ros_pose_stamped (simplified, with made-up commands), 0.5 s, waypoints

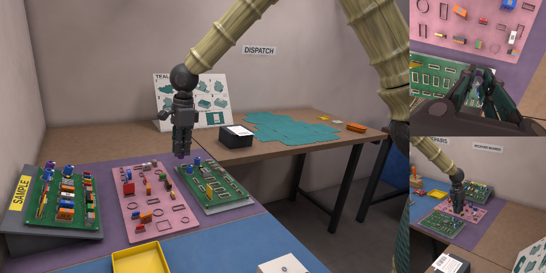R 701 -392 98, 1 0 -100, 35 -94 0, 17. Base. Camera 650 370 448, -3 -93 -37, -100 1 6
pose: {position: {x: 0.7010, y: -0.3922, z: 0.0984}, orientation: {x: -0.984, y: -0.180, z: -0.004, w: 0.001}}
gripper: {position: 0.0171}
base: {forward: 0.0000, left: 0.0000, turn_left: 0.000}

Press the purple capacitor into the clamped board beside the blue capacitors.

pose: {position: {x: 0.6879, y: -0.4238, z: 0.0574}, orientation: {x: -0.997, y: -0.083, z: -0.001, w: 0.001}}
gripper: {position: 0.0004}
